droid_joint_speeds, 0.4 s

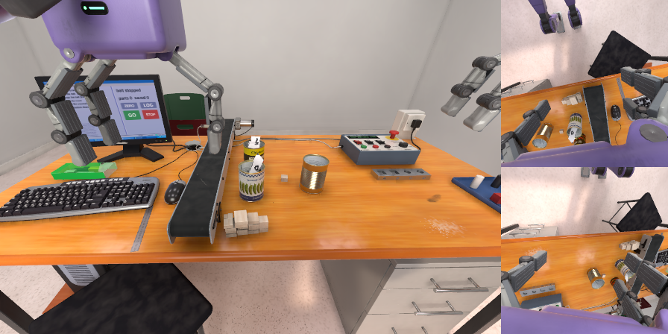R joints 73 106 5 97 -60 111 -133, 505 -367 1069, 13 24 -96, 21 94 26, 128. L joints 140 71 -54 112 -58 115 -98, 476 108 1064, 0 0 -100, 0 100 0, 128. Torso joints 227. Camera 248 -2 1174, 86 -2 -51, -2 -100 0

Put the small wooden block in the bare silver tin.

[0.63, -0.70, -0.72, -0.35, -0.63, -0.04, 0.00, 0.00, -0.01, 0.00, 0.00, 0.01, 0.00, -0.01, 0.00, 0.00, 0.004]
